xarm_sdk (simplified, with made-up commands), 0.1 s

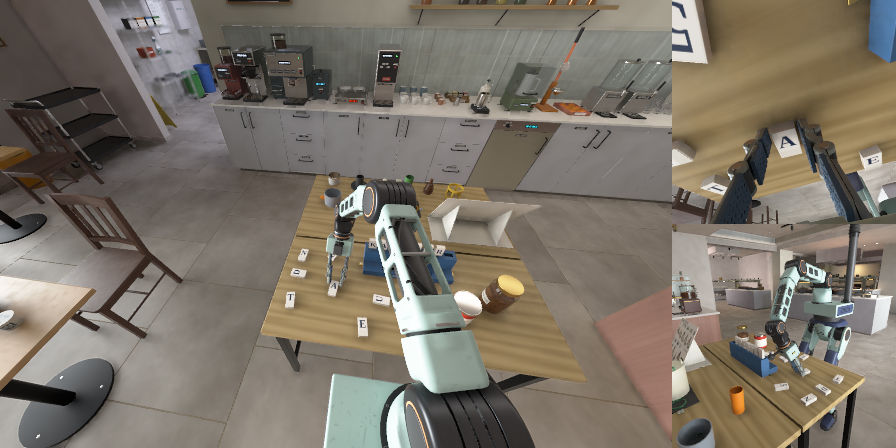R 474 208 27, -47 6 -88, -12 -99 0, 38. Base. Camera 1 145 822, 70 9 -71, 13 -99 0
arm.set_servo_cartesian([474.0, 208.1, 27.2, -180.0, 28.3, -7.0])
arm.set_gripper_position(234)
base.move(0.0, 0.0, 0.0)

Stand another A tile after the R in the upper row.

arm.set_servo_cartesian([473.9, 208.4, 25.1, -180.0, 28.1, -7.0])
base.move(0.0, -0.2, 0.0)
